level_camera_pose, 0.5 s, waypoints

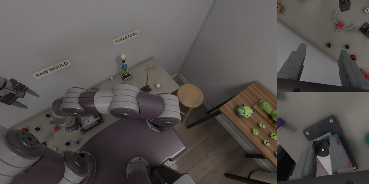R -386 811 155, 0 100 0, -26 0 97, 26. L -528 551 225, 0 100 1, -49 1 -87, 58. Base. Camera 888, 0 90 44, 100 0 0
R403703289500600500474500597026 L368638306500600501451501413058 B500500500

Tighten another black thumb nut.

R403703288500600500479500598041
